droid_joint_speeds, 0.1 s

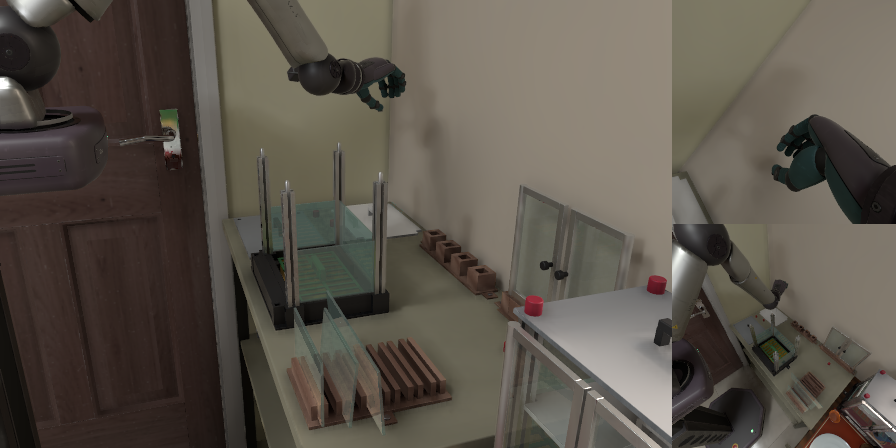R joints -3 50 8 95 -35 -47 14, 702 214 323, 57 39 -73, 59 42 69, 21, tips 15 29 124, 21 64 126, 4 65 125, -12 66 122, -27 68 109. Torso joints 838. Base. Camera 245 -941 506, 27 90 -35, 96 -29 -1

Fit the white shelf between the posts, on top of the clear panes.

[-0.72, -0.09, -0.39, -0.30, 1.34, 0.94, -0.52, 0.78, 0.000, 0.000, 0.000, 0.000, 0.000, 0.000, 0.000, 0.000, 0.000, 0.000, 0.000, 0.000, 0.000, 0.000, 0.000, 0.000, 0.000, 0.000, 0.00]
